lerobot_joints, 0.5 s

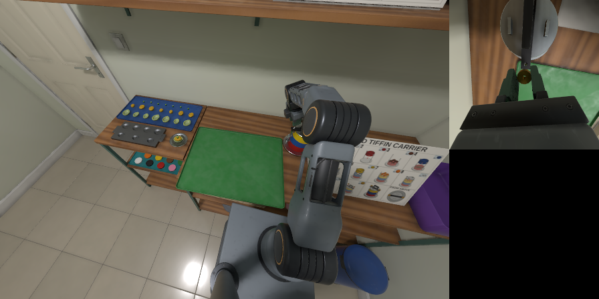R joints -4 40 78 -25 56 85, 630 -24 204, 15 -34 -93, -92 -39 -1, 25. Torso joints 547. Base. Head 14 55. Camera 9 184 744, 55 14 -82, 25 -97 0
{"j1.pos": -4.3, "j2.pos": 40.4, "j3.pos": 78.1, "j4.pos": -25.1, "j5.pos": 56.4, "j6.pos": 84.5, "grip.pos": 26, "t1.pos": 547.2, "forward.pos": 0.0, "left.pos": 0.0, "turn_left.pos": 0.0, "pan.pos": 14.5, "tilt.pos": 55.5}

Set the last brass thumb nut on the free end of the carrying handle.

{"j1.pos": -2.9, "j2.pos": 40.6, "j3.pos": 77.8, "j4.pos": -25.6, "j5.pos": 56.1, "j6.pos": 83.9, "grip.pos": 0, "t1.pos": 547.3, "forward.pos": 0.0, "left.pos": 0.0, "turn_left.pos": 0.0, "pan.pos": 14.4, "tilt.pos": 55.4}
